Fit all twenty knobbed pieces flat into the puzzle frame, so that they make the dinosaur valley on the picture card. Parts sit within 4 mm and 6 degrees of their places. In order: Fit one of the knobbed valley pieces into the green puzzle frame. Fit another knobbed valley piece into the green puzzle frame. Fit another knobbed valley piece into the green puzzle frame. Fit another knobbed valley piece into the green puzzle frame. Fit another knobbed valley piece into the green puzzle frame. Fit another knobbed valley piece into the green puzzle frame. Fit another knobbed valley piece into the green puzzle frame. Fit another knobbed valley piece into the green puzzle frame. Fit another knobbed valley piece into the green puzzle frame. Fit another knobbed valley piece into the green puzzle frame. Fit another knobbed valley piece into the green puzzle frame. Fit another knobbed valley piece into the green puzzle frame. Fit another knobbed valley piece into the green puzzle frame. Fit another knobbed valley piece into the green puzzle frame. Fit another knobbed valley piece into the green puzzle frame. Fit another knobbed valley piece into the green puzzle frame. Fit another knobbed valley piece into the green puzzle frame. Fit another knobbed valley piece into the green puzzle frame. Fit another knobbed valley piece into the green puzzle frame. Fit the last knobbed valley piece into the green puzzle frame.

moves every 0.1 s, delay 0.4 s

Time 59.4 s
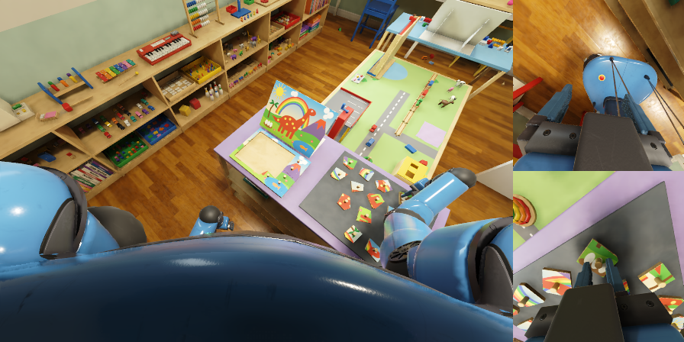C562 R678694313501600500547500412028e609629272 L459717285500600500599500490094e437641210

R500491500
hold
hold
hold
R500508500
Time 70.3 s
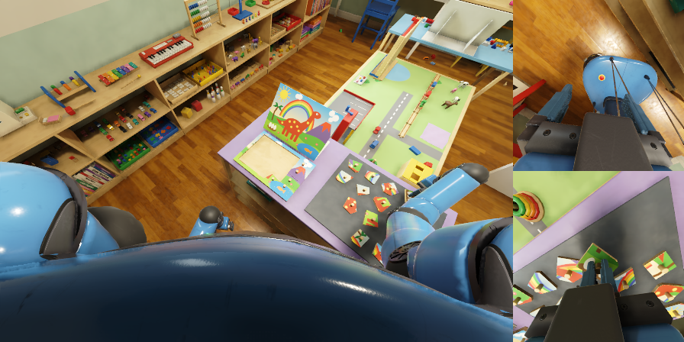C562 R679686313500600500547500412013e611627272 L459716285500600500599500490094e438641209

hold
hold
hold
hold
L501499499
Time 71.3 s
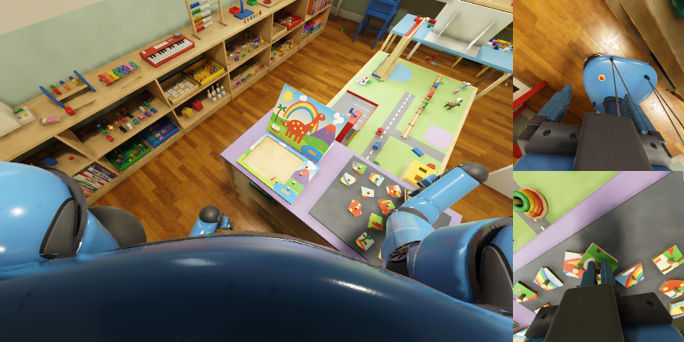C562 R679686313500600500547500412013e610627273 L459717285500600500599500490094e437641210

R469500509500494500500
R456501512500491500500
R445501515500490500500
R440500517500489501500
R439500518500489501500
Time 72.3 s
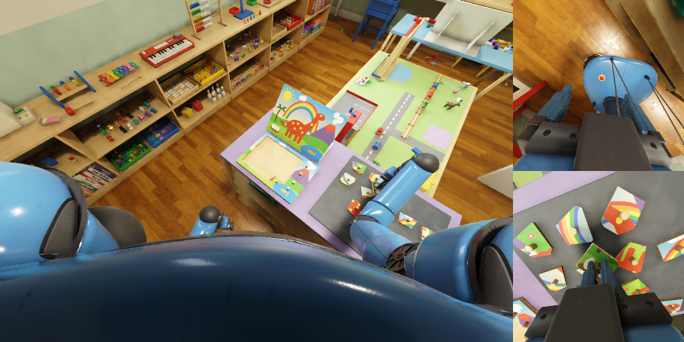C562 R641686324501600500566500425013e587642269 L459717285500600500599500490094e437641210

R439500518500489500500
R439500518500489500500
R438500518500488501500
R439500518500488501500
R439500518500489501500
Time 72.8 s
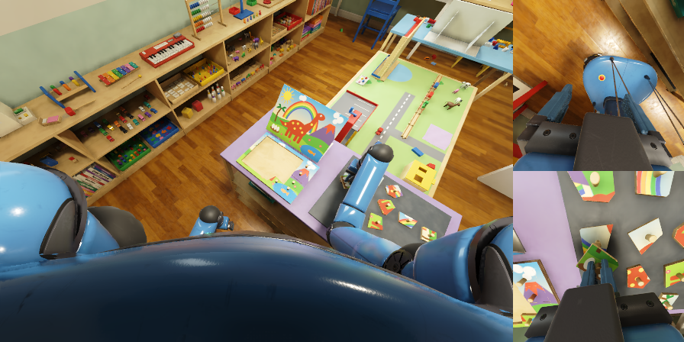C562 R607686333501600500581499441013e571647266 L459717285500600500599500490094e437641210

R438500518500489501500
R438500519500488501500
R439500519500488501500
R439500519500489501500
R439500518501489501500
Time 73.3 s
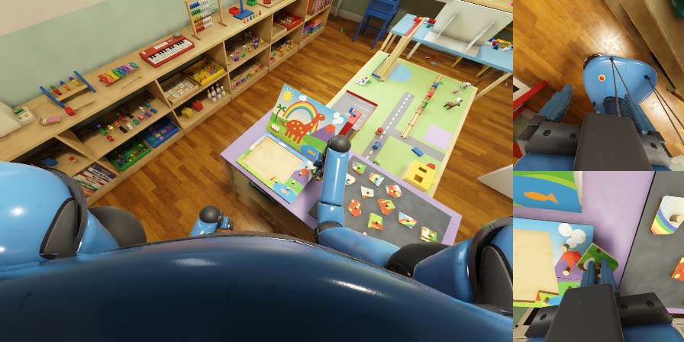C562 R573686343501600500592499460013e561648266 L459717285500600500599500490094e437641210

R438500518501489501500
R438499519500489501500
R438499519500488501500
R438499519500488501500
R438500518501489501500
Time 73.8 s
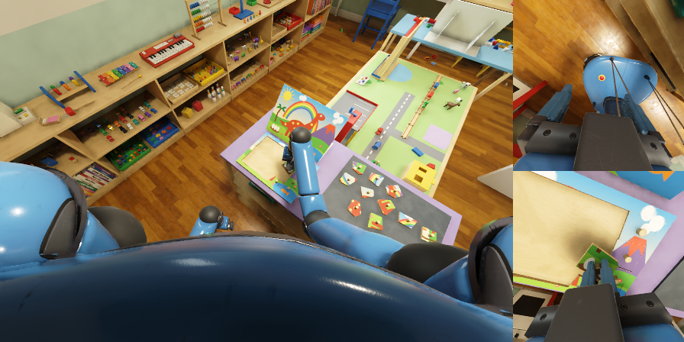C562 R539686352501600500598499482013e552645274 L459717285500600500599500490094e437641210

R445499516501490500500
R455499513500492500500
R468499510500494501500
R480499507501496501500
R489499504
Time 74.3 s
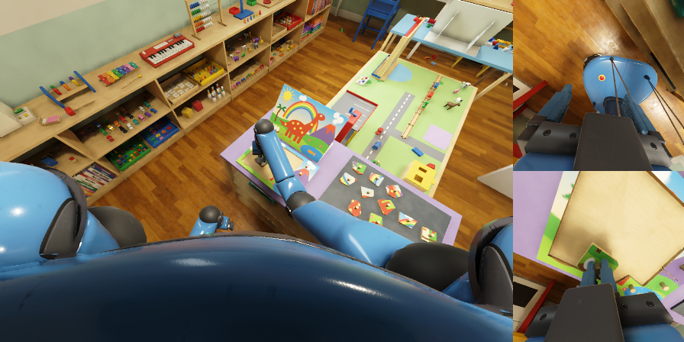C562 R505687362500600500600500503013e538636287 L459717285500600500599500490094e437641210

R495499502
hold
hold
R500501500
R500509500
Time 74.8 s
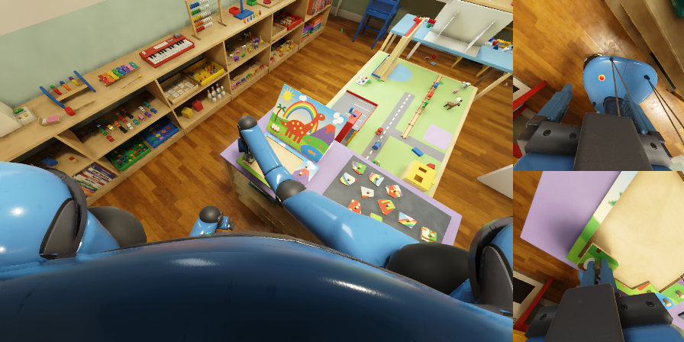C562 R492686366500600500599500511013e529629294 L459717285500600500599500490094e437641210

R500518501499499500500
R500518501
R499513501
R499509500
R499506500
R499504500
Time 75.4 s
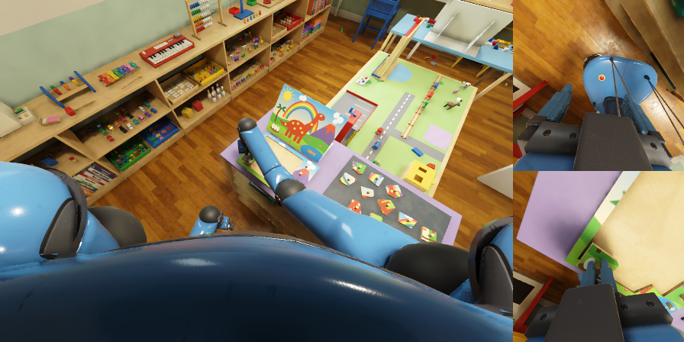C562 R492691366500600499599500512013e528628295 L459717285500600500599500490094e437641210

R498502500
hold
hold
R499500499500500500516
hold
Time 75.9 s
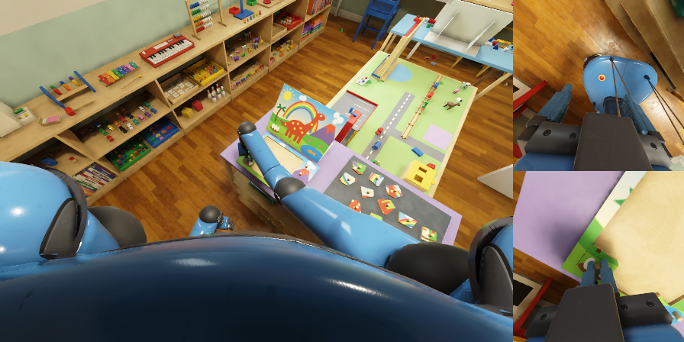C562 R492696366500600500599500512013e528627296 L459717285500600500599500490094e437641210

hold
hold
hold
hold
R501499500
R501491500
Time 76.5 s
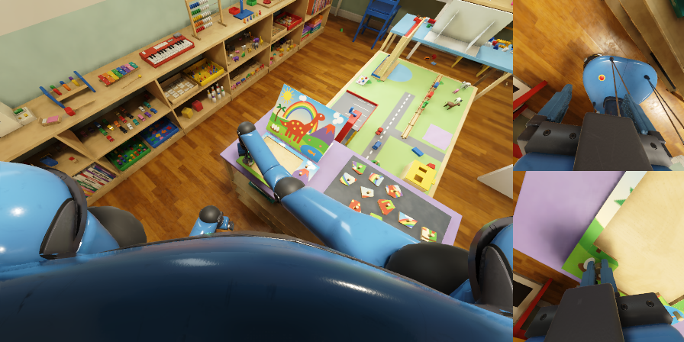C562 R491696366500600500599500512018e527627296 L459717285500600500599500490094e437641210

R501483499
R505483498
R512487495
R524493489500499500500
R536498483
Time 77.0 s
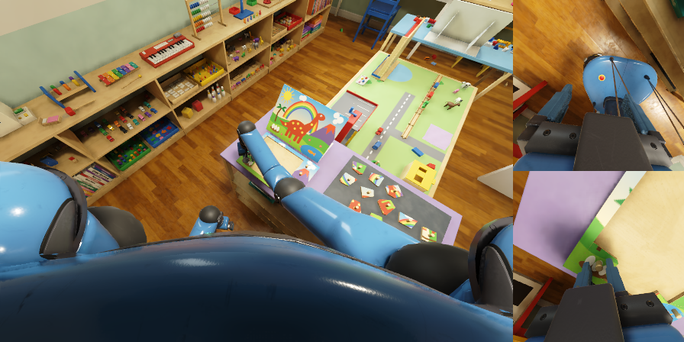C562 R491693366500600500599500512029e528627296 L459717285500600500599500490094e437641210

R548500477500499500500
R557500472500498500500
R561501470
R562501470499498500500
R561500471
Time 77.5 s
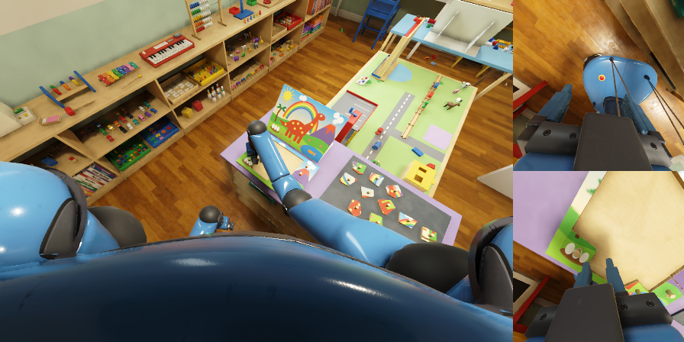C562 R504688360500600500599500513029e535635289 L459717285500600500599500490094e437641210

R561500471500499499500
R561501471500498499500
R561501471499498499500
R561500471499498499500
R562500471
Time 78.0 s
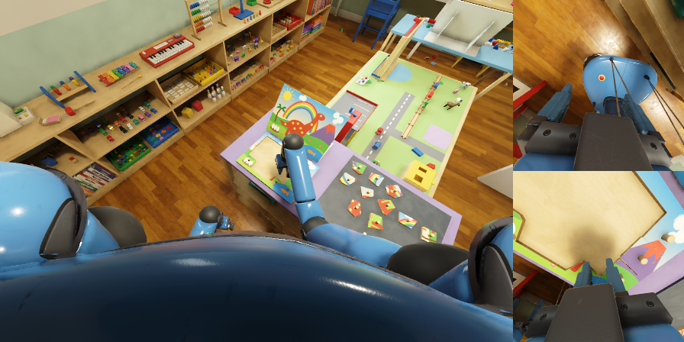C562 R538688344499600500599501516029e551647269 L459717285500600500599500490094e437641210

R562501471500499499500
R561501471500498499500
R561501471
R562500471499498499500
R562500471499498499500
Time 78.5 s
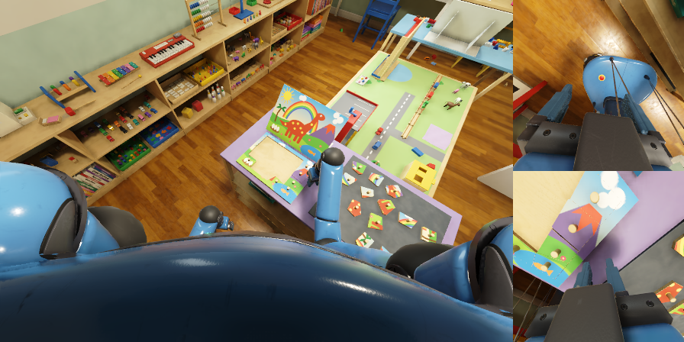C562 R572688328499600500598501519029e558651254 L459717285500600500599500490094e437641210

R562500471500498499500
R562501471
R562500471499499498500
R562500471499498498500
R562500471500498499500
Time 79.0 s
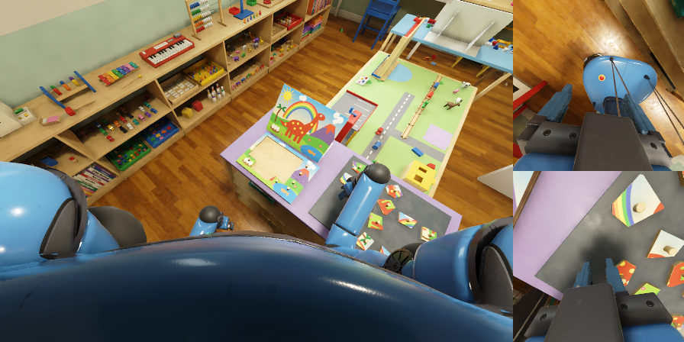C562 R605689312499600500597501523029e562651249 L459717285500600500599500490094e437641210

R563500471500498499500
R563500471499498499500
R562500470
R562499470499499499500
R562499471500498499500
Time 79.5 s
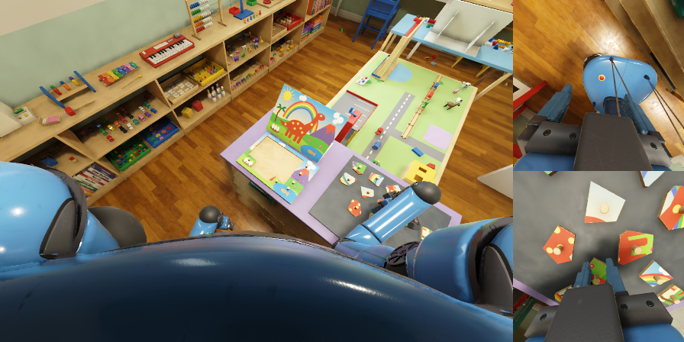C562 R639689296499600501596501526029e573650252 L459717285500600500599500490094e437641210

R561499472500498499500
R551499476
R538499482500499499500
R524499488
R514499494
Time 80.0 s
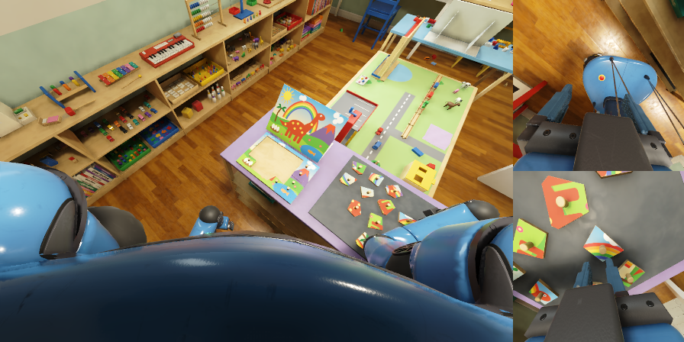C562 R673689280499600500596501529029e596642255 L459717285500600500599500490094e437641210

R506499497
hold
hold
hold
hold
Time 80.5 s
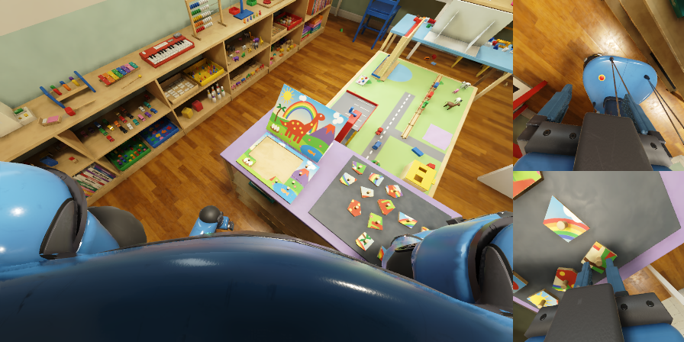C562 R688689273499600500595501531029e610633254 L459717285500600500599500490094e437641210

R500500501
hold
R499499501
hold
R500500500
hold
R500501500
R499509500
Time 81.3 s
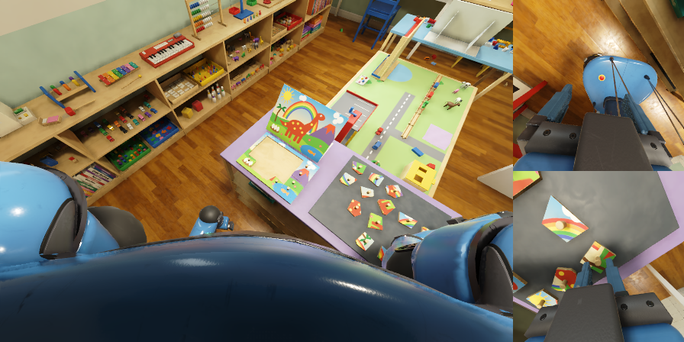C562 R688689273500600500595500531029e610633254 L459717285500600500599500490094e437641210

R499516499
R499515499
R500511500
R500506500
hold
hold
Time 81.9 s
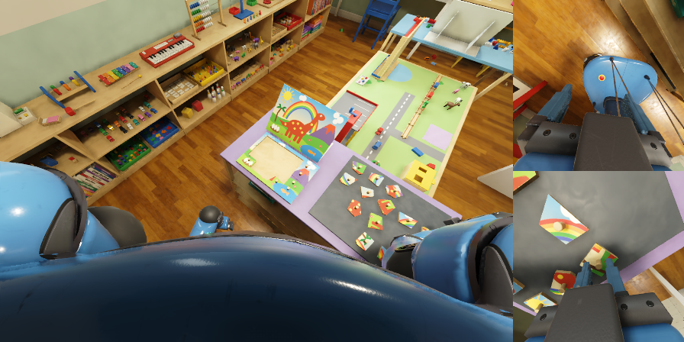C562 R688692273500600500595500531029e610633254 L459717285500600500599500490094e437641210

R500499500500500500472
hold
R500500500
hold
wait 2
R500495500
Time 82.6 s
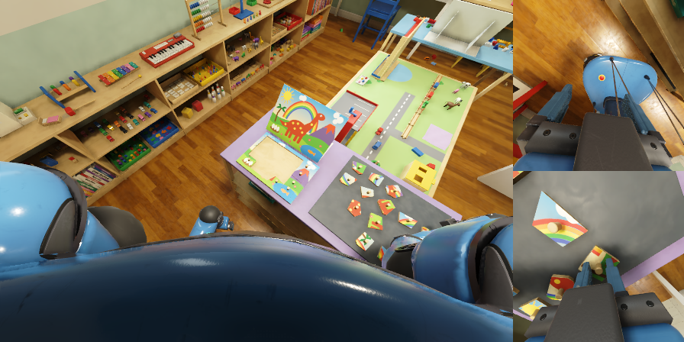C562 R688695273500600500595500531029e610633254 L459717285500600500599500490094e437641210

R500488500
R497483502
R492481504500502500500
R483485509500505500500
R472491516500508500500
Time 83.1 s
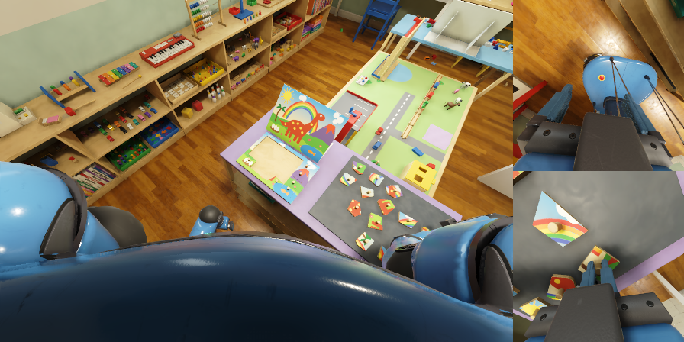C562 R688695273500600500595500531013e610633254 L459717285500600500599500490094e437641210

R460496523499511500500
R450499528500513501500
R444500531500515501500
R442500532500516501500
R442501532500516501500
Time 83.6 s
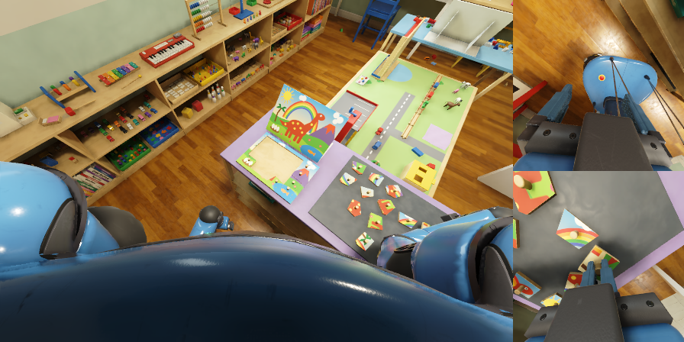C562 R680687277501600500597499524013e604637255 L459717285500600500599500490094e437641210

R443501532500516501500
R443501533501516501500
R442501533501516500500
R442500532500516500500
R442500532500516501500
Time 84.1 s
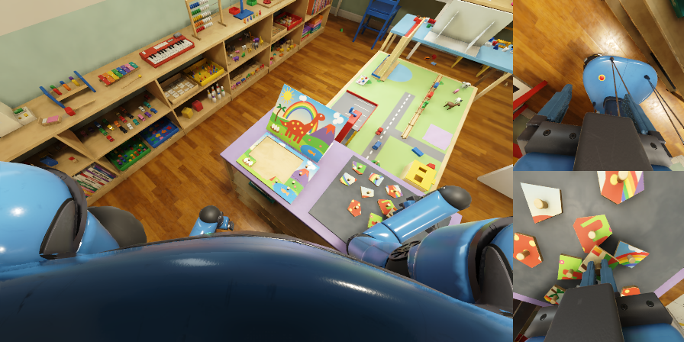C562 R650686294500600499600500495013e583647256 L459717285500600500599500490094e437641210

R443500533501516501500
R443501533501516501500
R443501533500516501500
R443500532500516501500
R442500533501516501500
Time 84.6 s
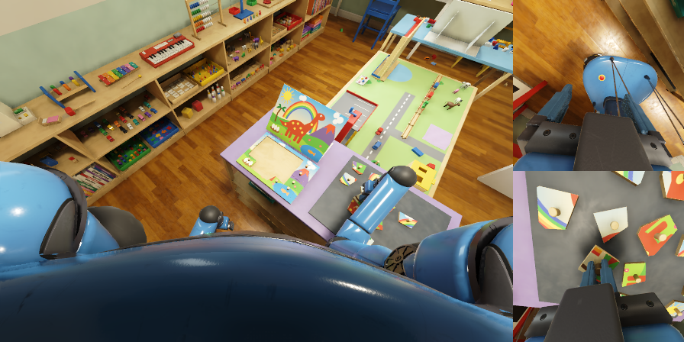C562 R618686312501600499594499465013e568650254 L459717285500600500599500490094e437641210

R442500533501516501500
R443500533501516501500
R443501533500516501500
R442500534500516501500
R442500534501516501500
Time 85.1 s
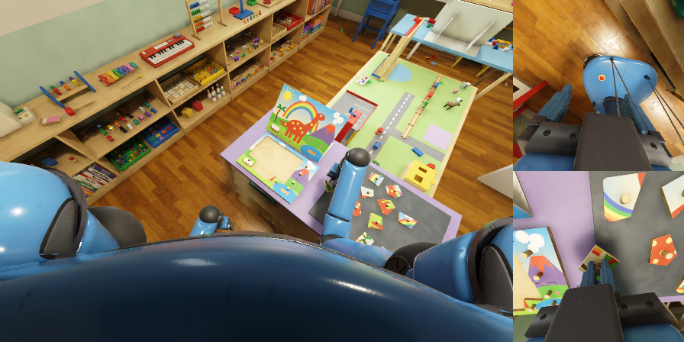C562 R586686329501600499579499438013e562650257 L459717285500600500599500490094e437641210

R442500533501516501500
R442500533500517501500
R442499533500516500500
R442499533501516500500
R442499534501516501500
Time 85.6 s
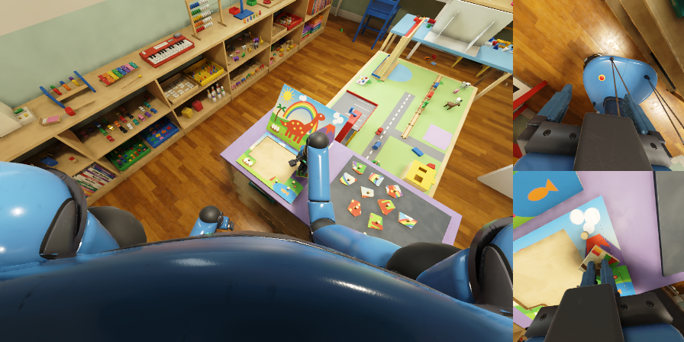C562 R555687347500600499556499417013e556647270 L459717285500600500599500490094e437641210

R442499534501516501500
R447499530501515501500
R456499524501512501500
R469499518501508500500
R481499512500505500500
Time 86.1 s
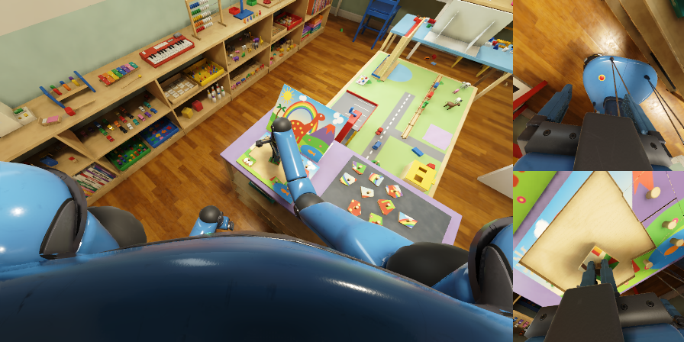C562 R523687365500600499528499404013e543637289 L459717285500600500599500490094e437641210

R489499507500503501500
R495499503501502501500
R498500501
R499500500500500500500
hold
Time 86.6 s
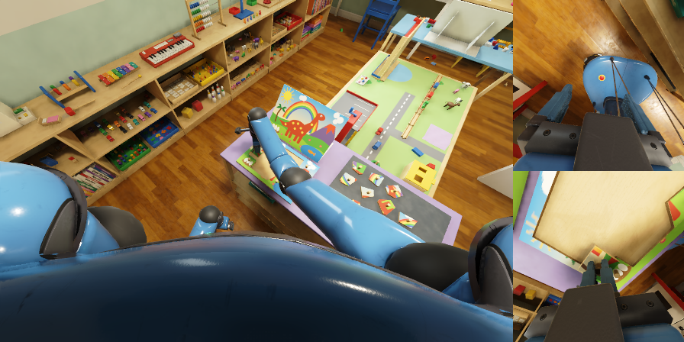C562 R502687377501600499508499400013e531622303 L459717285500600500599500490094e437641210

hold
hold
hold
hold
R501500499
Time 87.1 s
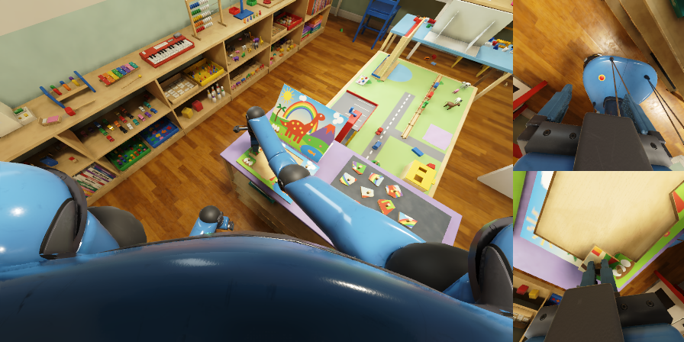C562 R500686378500600500507500400013e530620304 L459717285500600500599500490094e437641210

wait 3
R499509500
R499518500
R499518500
R500513500
R499509500
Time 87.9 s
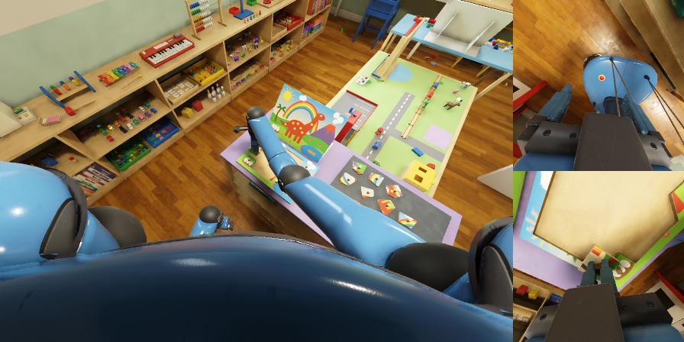C562 R500687377500600500507500400013e531621304 L459717285500600500599500490094e437641210

R498506500
R498504500
hold
hold
R499500499
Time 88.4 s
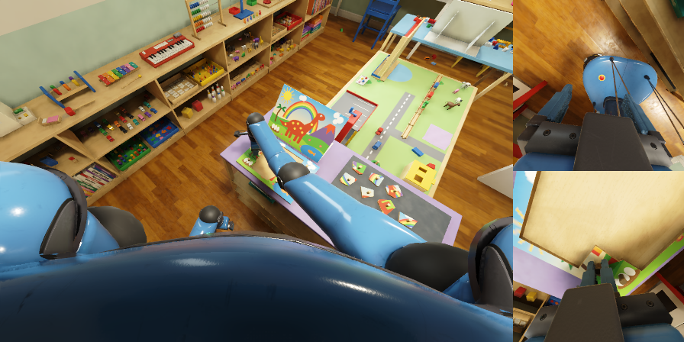C562 R500695377500600500507500400013e530619305 L459717285500600500599500490094e437641210

hold
hold
R499500499500500500516
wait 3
R500500500
hold
